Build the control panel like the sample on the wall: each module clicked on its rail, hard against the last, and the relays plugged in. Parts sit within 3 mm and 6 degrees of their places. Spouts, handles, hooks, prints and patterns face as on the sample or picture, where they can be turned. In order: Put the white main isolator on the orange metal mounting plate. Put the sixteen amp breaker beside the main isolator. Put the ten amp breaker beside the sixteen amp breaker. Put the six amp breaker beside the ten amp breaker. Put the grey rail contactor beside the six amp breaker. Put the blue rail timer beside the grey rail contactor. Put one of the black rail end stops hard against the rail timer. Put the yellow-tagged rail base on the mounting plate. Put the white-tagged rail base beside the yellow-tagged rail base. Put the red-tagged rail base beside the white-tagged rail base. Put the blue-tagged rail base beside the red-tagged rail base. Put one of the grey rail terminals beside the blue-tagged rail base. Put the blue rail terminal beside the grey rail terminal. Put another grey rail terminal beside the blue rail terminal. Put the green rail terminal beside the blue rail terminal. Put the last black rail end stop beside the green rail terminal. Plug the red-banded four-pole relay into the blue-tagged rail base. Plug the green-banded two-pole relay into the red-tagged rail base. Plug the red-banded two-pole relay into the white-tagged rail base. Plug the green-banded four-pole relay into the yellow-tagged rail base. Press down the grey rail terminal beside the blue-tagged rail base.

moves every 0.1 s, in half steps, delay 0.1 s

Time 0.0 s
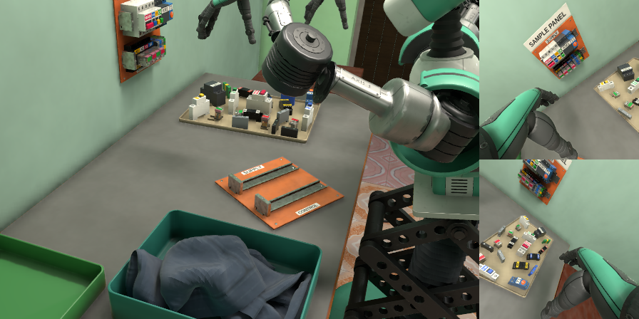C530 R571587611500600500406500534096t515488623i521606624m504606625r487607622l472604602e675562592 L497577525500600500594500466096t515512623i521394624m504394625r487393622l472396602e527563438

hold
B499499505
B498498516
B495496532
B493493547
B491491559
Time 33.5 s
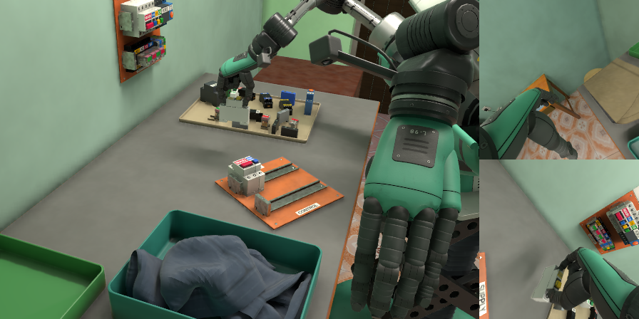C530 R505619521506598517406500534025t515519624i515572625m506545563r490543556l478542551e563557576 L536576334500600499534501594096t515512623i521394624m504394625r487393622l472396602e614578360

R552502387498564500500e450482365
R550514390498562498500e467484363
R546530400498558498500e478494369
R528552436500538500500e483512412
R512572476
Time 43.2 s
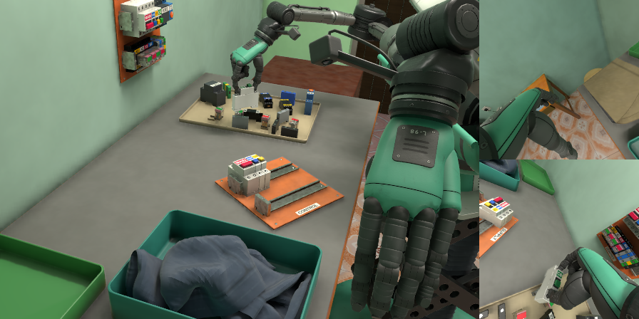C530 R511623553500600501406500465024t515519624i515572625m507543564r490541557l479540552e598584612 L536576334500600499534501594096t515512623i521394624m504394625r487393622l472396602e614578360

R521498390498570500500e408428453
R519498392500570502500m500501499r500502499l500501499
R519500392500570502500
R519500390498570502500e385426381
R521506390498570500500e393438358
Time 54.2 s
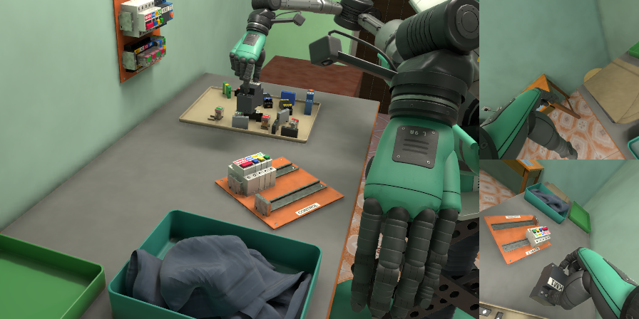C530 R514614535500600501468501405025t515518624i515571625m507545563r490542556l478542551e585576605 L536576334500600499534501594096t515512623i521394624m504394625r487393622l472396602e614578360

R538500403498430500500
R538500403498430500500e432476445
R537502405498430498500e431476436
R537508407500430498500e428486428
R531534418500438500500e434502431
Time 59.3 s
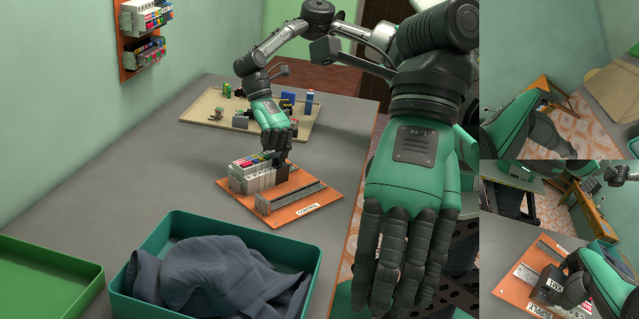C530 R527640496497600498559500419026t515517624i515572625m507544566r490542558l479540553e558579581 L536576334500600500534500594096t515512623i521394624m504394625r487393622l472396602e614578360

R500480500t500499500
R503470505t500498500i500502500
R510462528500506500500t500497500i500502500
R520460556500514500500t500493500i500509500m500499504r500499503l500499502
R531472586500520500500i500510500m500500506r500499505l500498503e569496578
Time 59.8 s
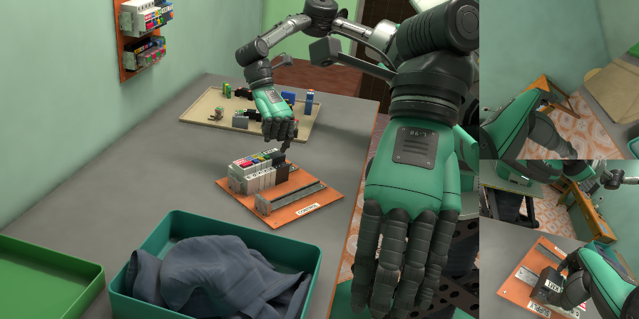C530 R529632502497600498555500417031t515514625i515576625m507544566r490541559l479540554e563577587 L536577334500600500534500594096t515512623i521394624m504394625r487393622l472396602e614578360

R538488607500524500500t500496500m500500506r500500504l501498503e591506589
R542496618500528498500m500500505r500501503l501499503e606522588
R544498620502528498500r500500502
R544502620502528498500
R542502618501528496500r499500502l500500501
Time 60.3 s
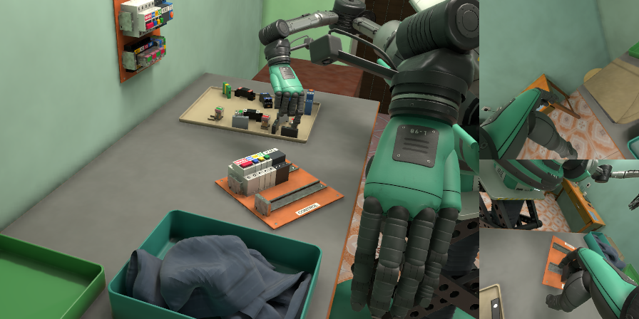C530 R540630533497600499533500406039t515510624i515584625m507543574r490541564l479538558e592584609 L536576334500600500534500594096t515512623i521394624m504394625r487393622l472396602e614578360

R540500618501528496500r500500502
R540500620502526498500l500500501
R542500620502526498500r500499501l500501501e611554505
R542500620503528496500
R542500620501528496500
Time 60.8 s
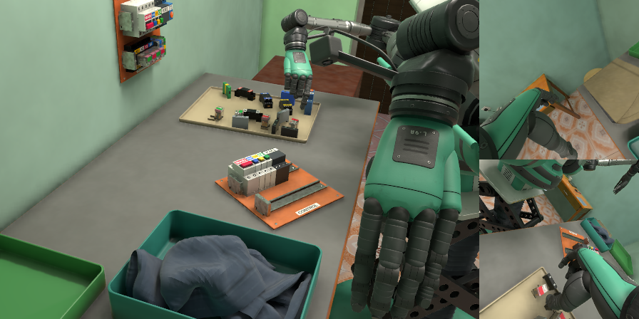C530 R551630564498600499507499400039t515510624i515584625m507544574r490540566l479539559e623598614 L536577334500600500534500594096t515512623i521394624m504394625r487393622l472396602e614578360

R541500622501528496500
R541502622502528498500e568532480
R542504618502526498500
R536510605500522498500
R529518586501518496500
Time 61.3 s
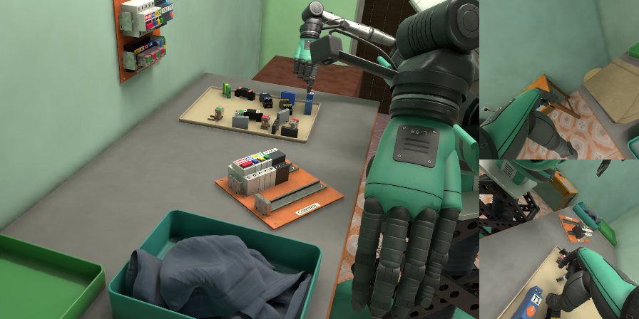C530 R562631595499600498483498401039t515510625i515584625m507544574r490540566l479539559e641605609 L536576334500600500534500594096t515512623i521394624m504394625r487393622l472396602e614578360

R518526553502512498500
R508530526502506498500e511510494
R503520509
hold
hold
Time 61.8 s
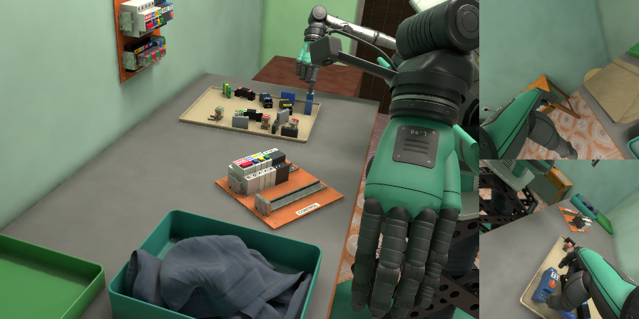C530 R565637603500600499477499403039t515510625i515584625m507544574r490540566l479539559e644606608 L536576334500600500534500594096t515512623i521394624m504394625r487393622l472396602e614578360

hold
hold
R500510500t500504500i500495500
R498522498
R500526498t500504500i500495500
R500522500t500504500i500495500
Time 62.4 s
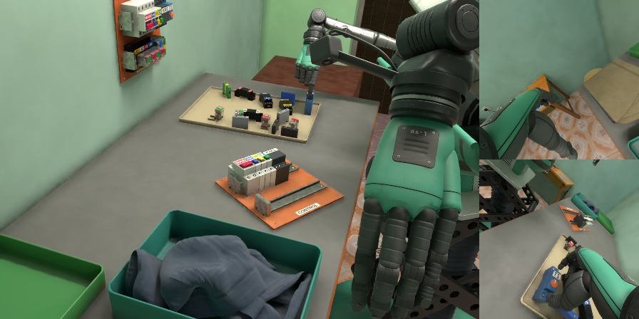C530 R565640602500600499477499403033t515513625i515579625m507544574r490540566l479539559e645606608 L536576334500600500534501594096t515512623i521394624m504394625r487393622l472396602e614578360

R500512500i500495500
Rt500504500i500495500
Rt500504500i500494500
Rt500504500i500494500
Rt500501500i500498500
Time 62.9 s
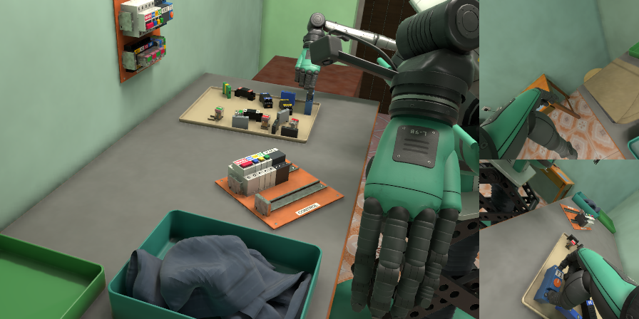C530 R565642602500600499477499403026t515517625i515573626m507543574r490540566l479539559e645606608 L536576334500600500534501594096t515512623i521394624m504394625r487393622l472396602e614578360

Rt500507499i501493499r500500499l500500499
R500498502t501514498i502487497m500500497r500500497l500500497
R500486500t501518496i502483495l501500497
R500468500m500500497r500500497
R494444497500504502500t501519496i502482496m500500497r500500497l501501498
R483428491500510500500m500500497l501500498e480494509
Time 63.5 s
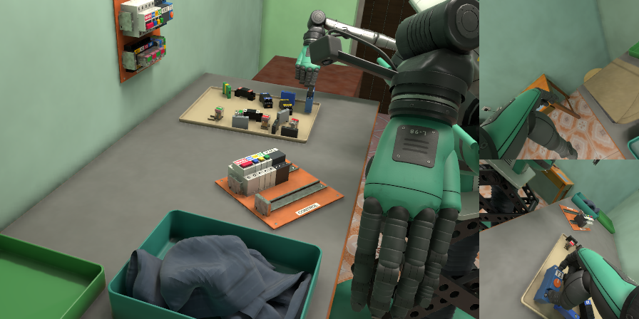C530 R564637603500600499477499403024t515518624i515571625m507544571r490540563l479539556e644605608 L536576334500600500534501594096t515512623i521394624m504394625r487393622l472396602e614578360

R451432476502526500500m500500497r500500497l500500498e470490513
R419444459502544500500m500500497r500500497l500500498e461484516
R404464442500556500500e459480516
R401482432500564502500m500500497r500501497l500501498e464478512
R407494423500570502500e468478511
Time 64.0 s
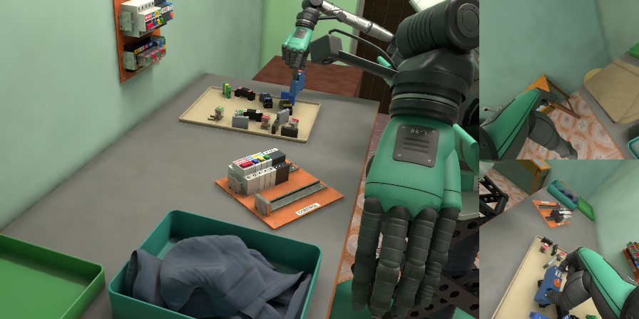C530 R546623593500600500444500417024t515518624i515571626m507544566r490540559l479540553e634601612 L536577334500600499534501594096t515512623i521394624m504394625r487393622l472396602e614578360

R416498418500572502500e464474509
R429502410500572502500m500501498r500501499l500501499e458476510
R440496404501572504500e446472508
R453502397501572504500e424470506
R464500393499570504500r499501499l500501499
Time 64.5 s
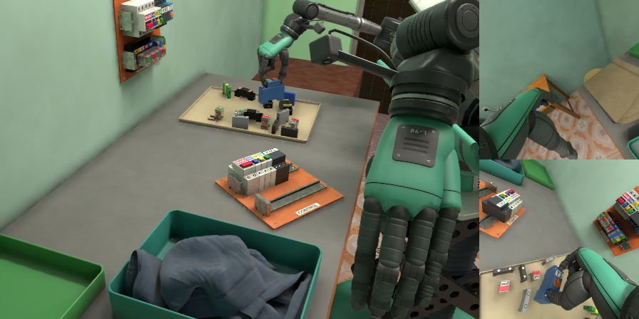C530 R527623569501600501405501469025t515518624i515571626m507545563r490541557l478541552e619593614 L536576334500600499534501594096t515512623i521394624m504394625r487393622l472396602e614578360

R477500387500570502500
R488498383500572502500
R503498379500570502500e340440448
R513498379500568502500
R523500380500564502500
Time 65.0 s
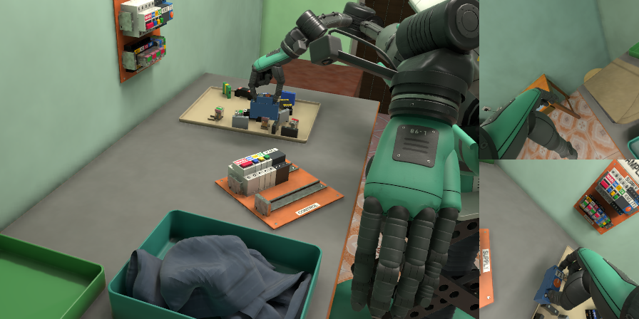C530 R523623538501600501405501532025t515518624i515571626m507545563r490542556l478542551e581579603 L536576334500600499534501594096t515512623i521394624m504394625r487393622l472396602e614578360

R531506381498560500500e366448374
R538512385498556500500e396430362 Le500502500
R541522393500552500500e427420357
R535538420500540500500e458436382
R524552449498524500500e479462416
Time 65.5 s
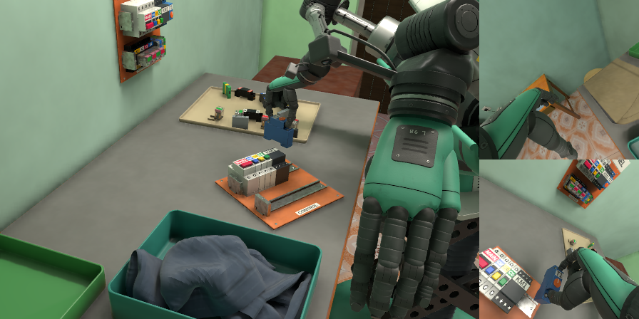C530 R532627508501600501434500575025t515518624i515571626m507545563r490542556l478542551e556563569 L536577334500600499534501594096t515512623i521394624m504394625r487393622l472396602e614579360

R512548476498512500500e491476454
R505538495e496492477
R502520500e496504497
Re498506502
hold
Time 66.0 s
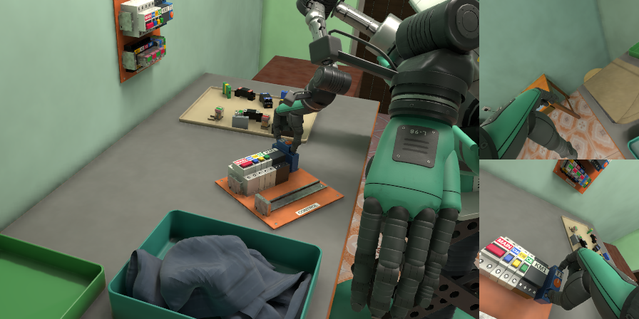C530 R535637503501600500441501581025t515518624i515571626m507545563r490542556l478542551e554560562 L536576334500600499534501594096t515512623i521394624m504394625r487393622l472396602e614579360

hold
hold
R494500497498500500500
R491504493t502519496r500501499
R491506493498500502500
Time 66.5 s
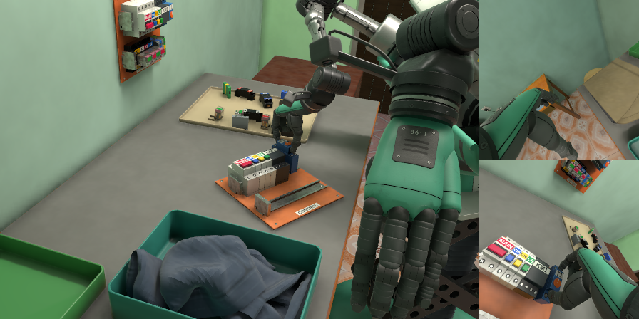C530 R534637502501600499441502580025t515518624i515571626m507545563r490542556l478542551e554561561 L536576334500600500534501594096t515512623i521394624m504394625r487393622l472396602e614579360

R495506495
R498508498
R500514498
R498516498
R498516500
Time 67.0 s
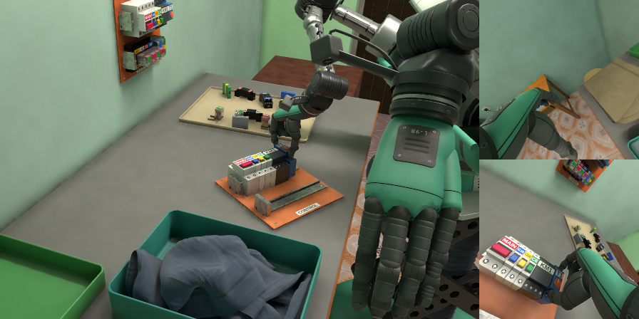C530 R533640502501600499441501580024t514519624i515572626m507545563r490543556l478542551e553562560 L536576334500600500534501594096t515512623i521394624m504394625r487393622l472396602e614579360

R498518500t504518497
R498524500
R498526498
R500528500t502518497
R500528500
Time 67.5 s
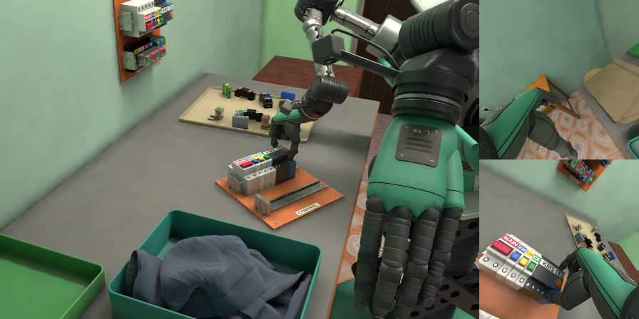C530 R533642502499600499441501580024t514519624i514571625m507545563r490543556l478542551e552564560 L537576334500600500534501594096t515512623i521394624m504394625r487393622l472396602e614578360

hold
hold
hold
R498520502t502516497i503484496
R498512502t502513498i502487497
R498506500t502511499i502489498
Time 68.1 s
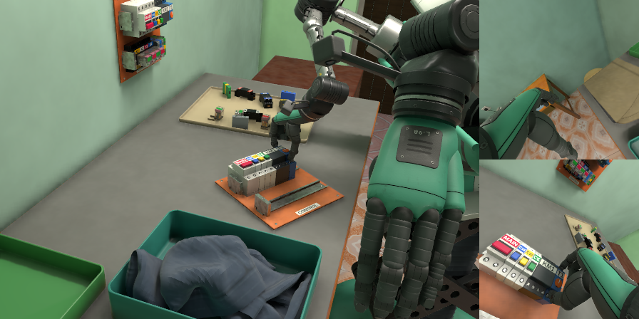C530 R533642502500600499441501580025t514518624i514571625m507545563r490543556l478542551e552564560 L537577334500600500534501594096t515512623i521394624m504394625r487393622l472396602e614579360

R498498500t502510499i502491499
R500494500t502508499i502492499r500500501e504490501
R500492500i501493499m500500501l501499501
R498492500t501507499m500500502r500500502l501499502
Ri501494499
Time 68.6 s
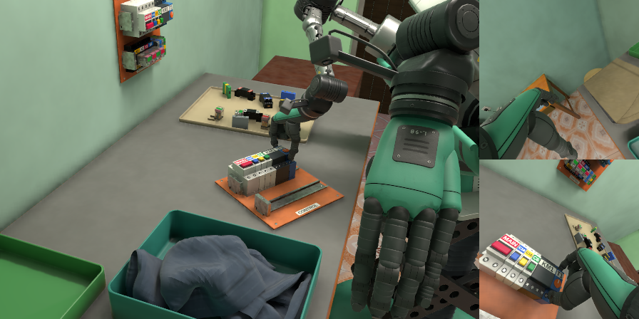C530 R533641502501600499441501580026t515517624i514572625m507545564r490543557l478542551e553562560 L536576334500600500534500594096t515512623i521394624m504394625r487393622l472396602e614579360

Rm500500502r500499502l500499502
Rt501507499m500500502
Rt500505499i500496499
Rt500502500i500499500m500500499r500501499
R500494500t500499500i500501500r500501499l500501499
R500484500t500499500i500501500
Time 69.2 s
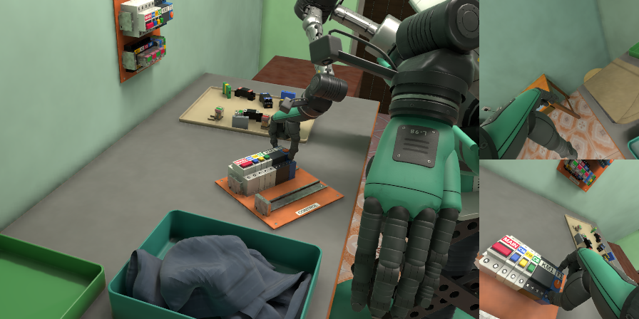C530 R533640502500600499441501580028t514516624i515572626m507545565r490542558l478541553e553562560 L536576334500600500534501594096t515512623i521394624m504394625r487393622l472396602e614579360

R501474504500502498500t500498500i500502500
R501462518503508494500t500498500i500503500e514478512
R500456540506518491500t500495500i500508500m500499503r500500502l501499502e525462518
R497468572511534483500t501493500i500510500m500499506r500498503l501498503e532458529
R496486601512546476500t501495500m500500506r500499503l500499502e531474537
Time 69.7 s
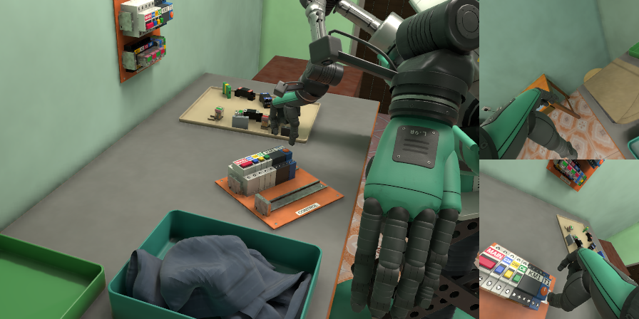C530 R533631510508600502453502588036t514511624i515580626m507544567r490542559l478540554e558555565 L536577334500600500534500594096t515512623i521394624m504394625r487393622l472396602e614579360

R494496614512552474500t501498500m500500506l501498503e523498546
R493500618511554471500r500500502l501498503
R495502619507556469500m499500503
R495504619503556468500r500500502l500500502
R495508619501554468500m500500501r500500502e522528552
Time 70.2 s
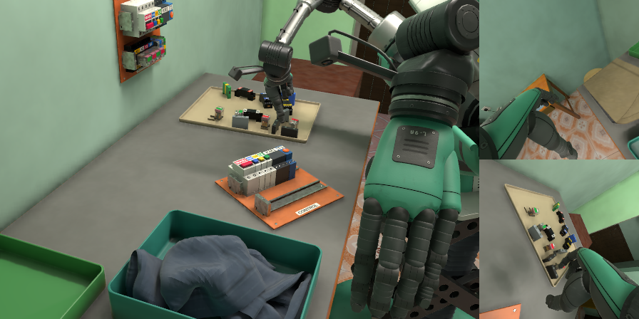C530 R532630541535594497502503600040t515509624i515584625m506544574r490541563l479538558e564559581 L536576334500600500534500594096t515512623i521394624m504394625r487393622l472396602e614579360

R496516613499550469500r500500502e518524539
R499534583499536480500r500500502l500501501e508522524
R500552549500520488500e498532516
R499550518r500499501
R499536504r500499501
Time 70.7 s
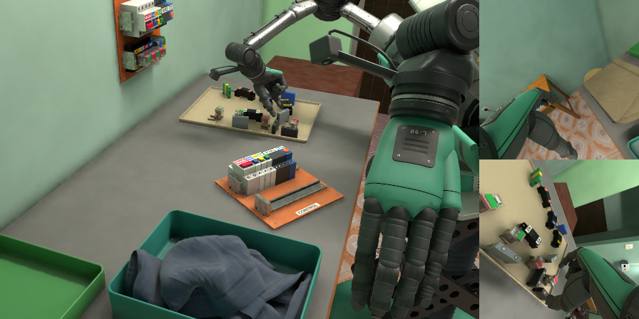C530 R532640560548586484530501595040t515509624i515584625m506544574r490541565l478539559e566567587 L536576334500600499534501594096t515512623i521394624m504394625r487393622l472396602e614578360

R502520500
hold
hold
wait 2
R500502500500502500500t500502500i501498500
R500506500t500505500i501496500m500500498r500500498l501500499
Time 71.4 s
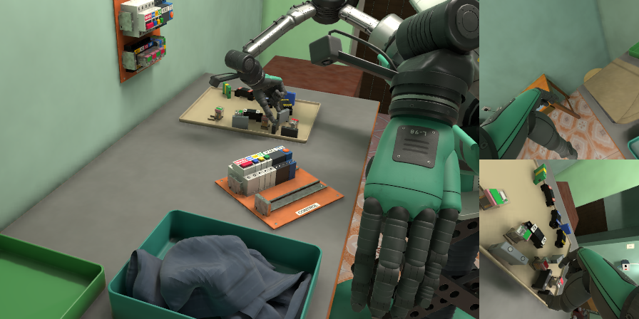C530 R532642560548586484530501595039t515509624i515584625m506544574r490540566l478539559e566568587 L536576334500600500534500594096t515512623i521394624m504394625r487393622l472396602e614578360

Rt500502500i500499500m499500500r500501500l501500500
Rt500505500i500496500m500500498r500500499l500500499
Rt500499500i500501500m500500501r500500501l500500501
Ri500501500
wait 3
R504516499
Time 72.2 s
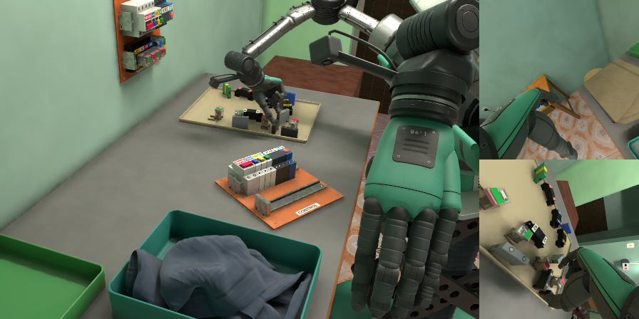C530 R532643560548586484530501595036t515512624i515582626m506544574r490540566l479539560e565568587 L536576334500600500534500594096t515512623i521394624m504394625r487393622l472396602e614578360

R504534499
R502538500
R500530500
R502516500
R502504500
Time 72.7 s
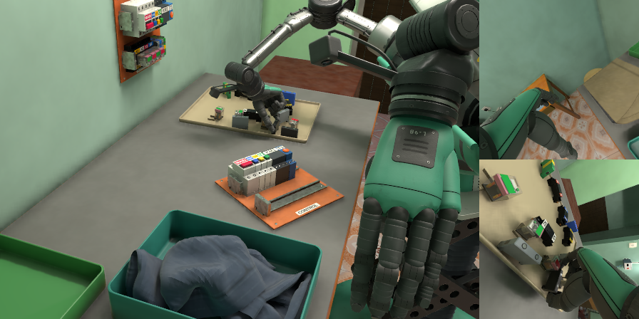C530 R533651560548586484530501595036t515512624i515582626m506544574r490540566l479539560e564571586 L536576334500600500534500594096t515512623i521394624m504394625r487393622l472396602e614578360

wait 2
R500500500t500503500i500497500
Rt500505500i500495500
hold
Rt500504500i500495500
Rt500504500i500495500
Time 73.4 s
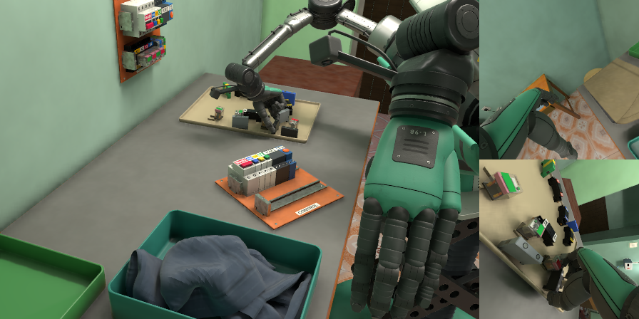C530 R533651560548586484530501595030t515516624i515577626m506544574r490540566l479539560e564571587 L536576334500600500534500594096t515512623i521394624m504394625r487393622l472396602e614578360

Rt499500500i500499500
Rt500512498i501488498m500500499r500500499l500500499
Rt502524495i503477495m500500497r500500497l500500497
Rt503532492i504469491l501500497
Rt503530492m500500497r500500497
Rt503532491i503468490m500500497r500500497l501501498
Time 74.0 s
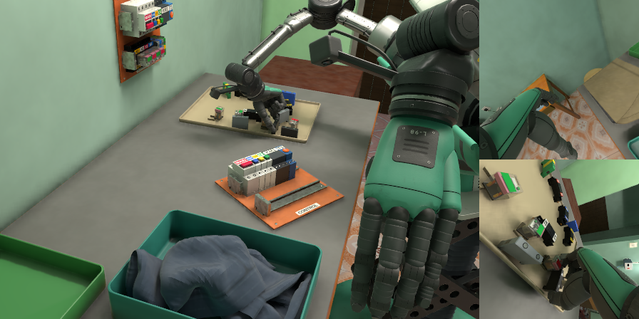C530 R533651560548586484530501595027t515518624i516575625m506544571r490540563l479539557e564571586 L536576334500600500534500594096t515512623i521394624m504394625r487393622l472396602e614578360

Rm500500497l500500498
Rm500500497r500500497l500500498
R500496500m500500497r500500497l500500498
R500482500
R500464500m500500497r500501497l500501498
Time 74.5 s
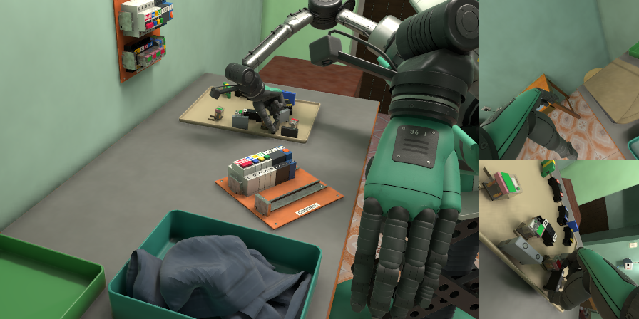C530 R533650560548586484530501595026t515518624i514575625m506544567r490540559l479540554e564571587 L536576334500600500534500594096t515512623i521394624m504394625r487393622l472396602e614578360

R500440500
R500416500e518460501
R497394495500494500500m500501498r499501499l500501499e520424479
R490386486502484498500e517406456
R475406466502462498500e501424439
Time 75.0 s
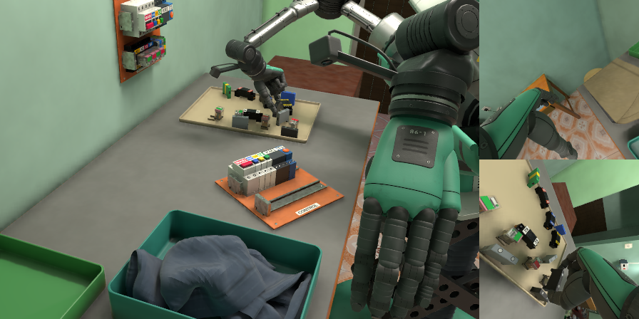C530 R532629559548587485527502596027t515518624i514575625m506544564r490541557l478541552e569556583 L536576334500600499534501594096t515512623i521394624m504394625r487393622l472396602e614579360

R460440445500440498500t502532491r500502499l500501499e484454435
R455466436500428498500e479474440
R459480437500426500500e485480451
R467490442500426500500e490484460
R471492443500426500500
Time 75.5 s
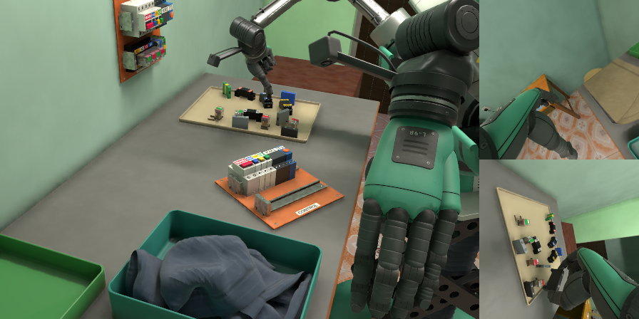C530 R522616546549586515469501595027t515518624i514575625m506545563r490543556l478542551e565547569 L536577334500600500534500594096t515512623i521394624m504394625r487393622l472396602e614579360

R474496445500426502500
R478500448498426502500
R483500451498426500500e512488502
R487500453500426500500e513490510
R493500454500426500500e507510532
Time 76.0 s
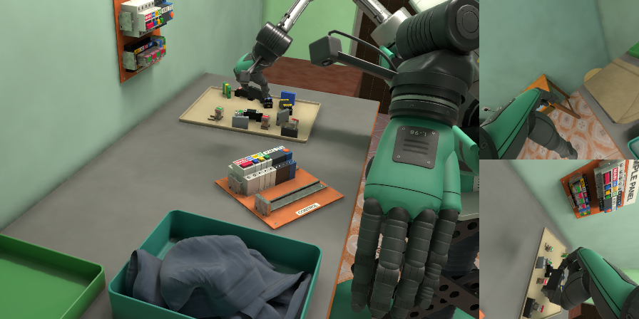C530 R515615532528586543415501553027t515518624i514575625m506545563r490543556l478542551e567544567 L536577334500600500534500594096t515512623i521394624m504394625r487393622l472396602e614579360

R499500457498426500500t501532491e504528549
R502502462498426500500e507534558
R504500464498426500500e517524557
R507500467498426500500e525520557
R513500470498426500500e531522560
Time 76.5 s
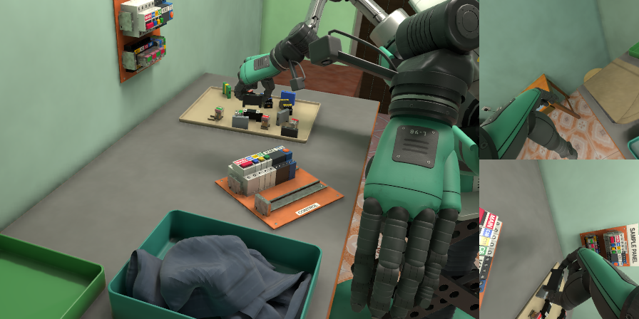C530 R513615522494586551401501486027t514518624i514575625m506545563r490543556l478542551e570551580 L536576334500600500534500594096t515512623i521394624m504394625r487393622l472396602e614579360

R517500472498426500500e530540567
R520500475498426500500e530556569
R523502479498426498500e538556569
R525502482498426498500e543550559
R529500482498426498500e546548556
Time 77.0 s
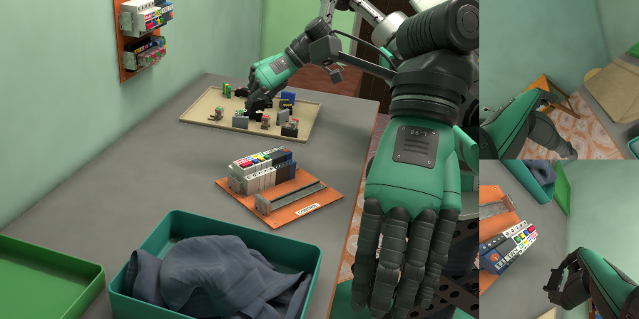C530 R517615514463586535433501426027t514518624i514575625m506545563r490543556l478542551e579562596 L536577334500600500534500594096t515512623i521394624m504394625r487393622l472396602e614579360

R533502485498426498500e543548547
R536504488498426498500e538546538
R538506490498426498500e532538527
R540508492499426496500
R542512492499426496500
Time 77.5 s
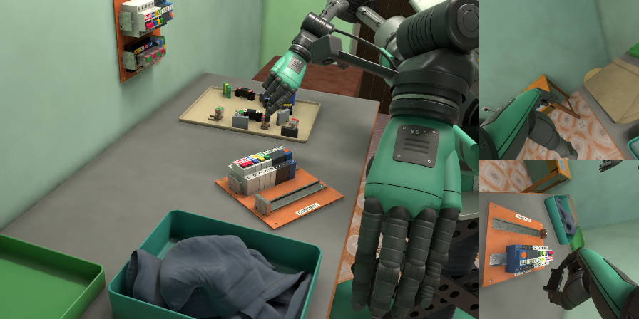C530 R526616509449586503496501400027t514518624i514575625m506545563r490543556l478542551e588573606 L536576334500600500534500594096t515512623i521394624m504394625r487393622l472396602e614579360

R545518495499426496500
R549528498499428496500
R543558499499442496500
R531588499499458496500e488522500
R516600499498476498500e486520496
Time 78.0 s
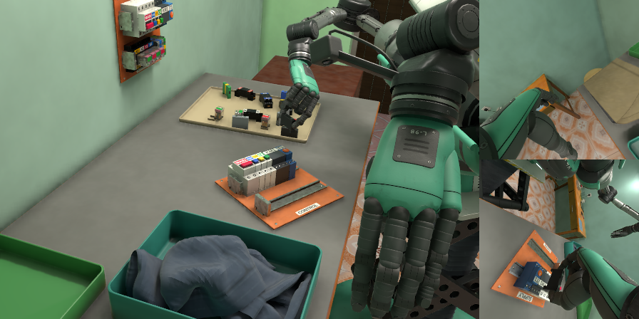C530 R537626506457586473554501416027t514518624i514575625m506545563r490543556l478542551e587580607 L536576334500600500534500594096t515512623i521394624m504394625r487393622l472396602e614579360

R506592499e486514496
R504570501e489512494
R502544500
R502520500
hold
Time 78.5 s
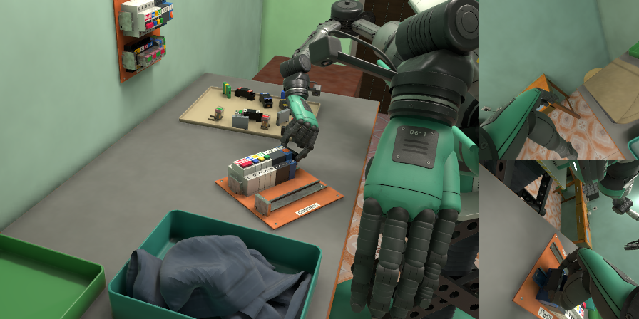C530 R539645506459586470560500420027t514518624i514575625m506545563r490543556l478542551e585583606 L536576334500600500534500594096t515512623i521394624m504394625r487393622l472396602e614579360

hold
hold
hold
R494504497
R491508494500502500500
R493508495
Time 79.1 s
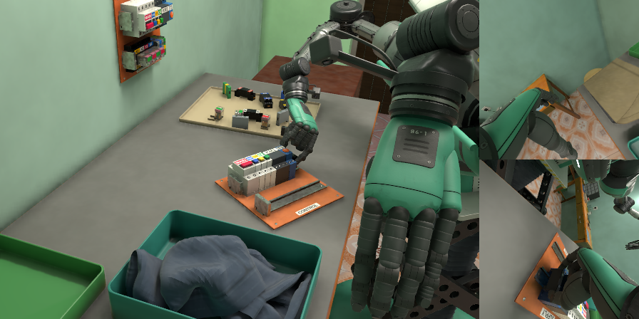C530 R538646505459586470559500419027t514518624i514575625m506545563r490543556l478542551e583583605 L536576334500600500534501594096t515512623i521394624m504394625r487393622l472396602e614579360

R494508497498502500500
R494512497
R493516495
R491518494
R492518497
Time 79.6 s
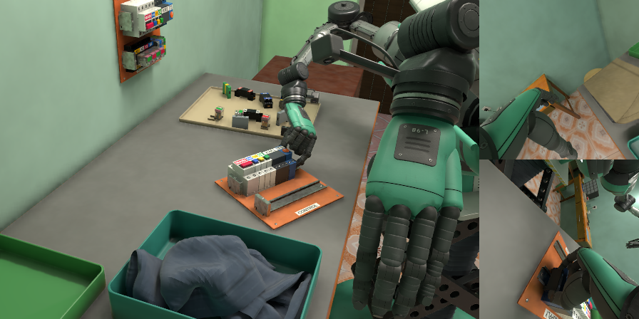C530 R537649505459586470559499419027t514518624i514575625m506545563r490543556l478542551e582584605 L536576334500600499534501594096t515512623i521394624m504394625r487393622l472396602e614579360

R494520499
R496522499
R496528499
R496532499
R496532499
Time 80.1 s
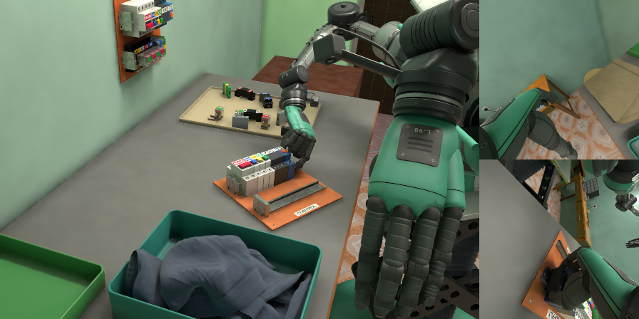C530 R537652505458585470558500419027t511518624i514575625m506545563r490543556l478542551e582585605 L537576334500600499534501594096t515512623i521394624m504394625r487393622l472396602e614579360

hold
hold
hold
R498516500
R498522500
